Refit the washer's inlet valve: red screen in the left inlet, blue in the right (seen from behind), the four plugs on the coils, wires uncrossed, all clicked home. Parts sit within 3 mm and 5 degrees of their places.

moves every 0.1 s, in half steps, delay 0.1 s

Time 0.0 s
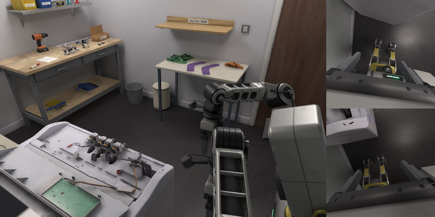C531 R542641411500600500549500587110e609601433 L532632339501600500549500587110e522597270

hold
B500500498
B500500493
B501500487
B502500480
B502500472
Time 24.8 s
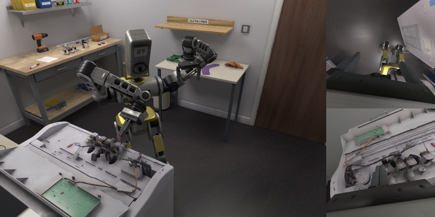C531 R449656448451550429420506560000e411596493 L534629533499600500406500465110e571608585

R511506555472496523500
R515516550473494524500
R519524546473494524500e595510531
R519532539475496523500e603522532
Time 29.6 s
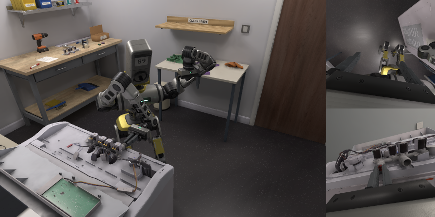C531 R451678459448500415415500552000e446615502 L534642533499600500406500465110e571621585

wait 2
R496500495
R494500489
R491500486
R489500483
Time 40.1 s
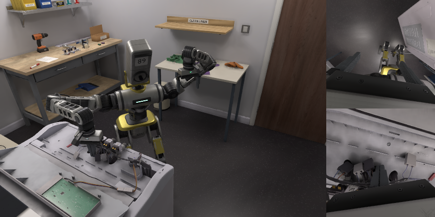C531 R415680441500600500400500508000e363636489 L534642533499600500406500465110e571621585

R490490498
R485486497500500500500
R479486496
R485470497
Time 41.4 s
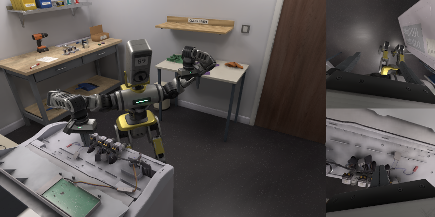C531 R411664440500600500400500508000e365631491 L534642533499600500406500465110e571621585

R512492511479504506500
R517488517472506510500e488486523
R519486521468508511500e490482523
R523488525465510511500e492482522
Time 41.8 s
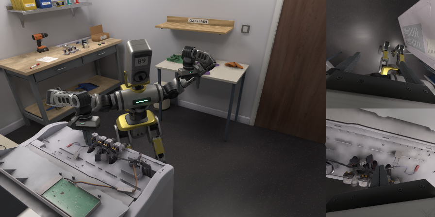C531 R414662442496599487401497511000e363629493 L534642533499600500406500465110e571621585

R527490530465510511500
R530494534463508512500
R534498539463508512500
R535500544463508512500e520478502
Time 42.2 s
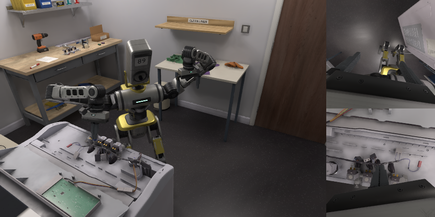C531 R419660449486592462402493519000e362625498 L534642533499600500406500465110e571621585

R535500544466510512500e530476496
R535502544466510512500
R536502545465510511500
R534504542465508511500
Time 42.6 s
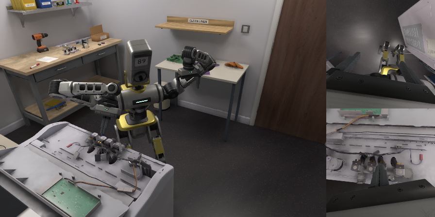C531 R427660458475577441404490528000e369619498 L534642532499600500406500465110e571621585

R530510537465508511500
R526518533465508511500e588448514
R522524531465510511500e602448518
R517530527465510511500
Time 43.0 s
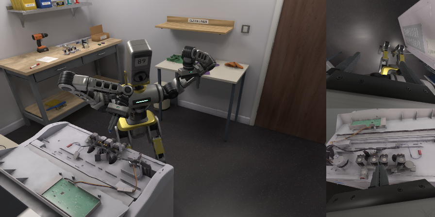C531 R433662466465556425407491536000e385609500 L534642533500600500406500465110e571621585

R516536523465510511500
R515538521465508511500e640488510
R513540523464508513500e655492536
R511538520464510513500e659508547
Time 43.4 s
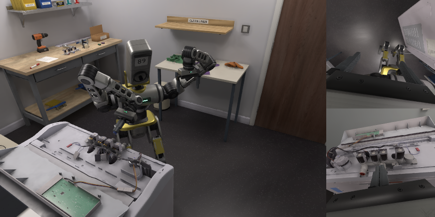C531 R437670471456531416411494544000e411603502 L534642532500600500406500465110e571621585

R507536512465510511500e642532532
R502528499471506508500
R494520489479504506500
R495508491487502503500
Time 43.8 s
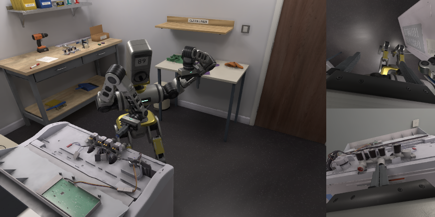C531 R438677474449505414414498551000e441608508 L534642533499600500406500465110e571621585

R497502497496502501500
R500500500
hold
hold
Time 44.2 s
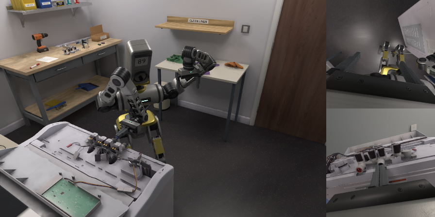C531 R438678473448499415415500552000e445610508 L534642533499600500406500465110e571621585

R495500491
R490498485502500499500
R489498483
R490498485
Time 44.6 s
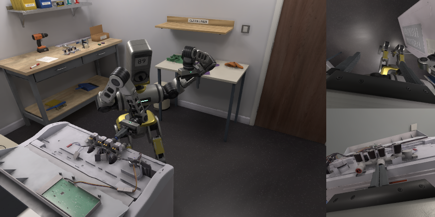C531 R437678471448500415415500552000e443610507 L534642533499600500406500465110e571621585

R491500486
R493500488
R495500491
R497500497
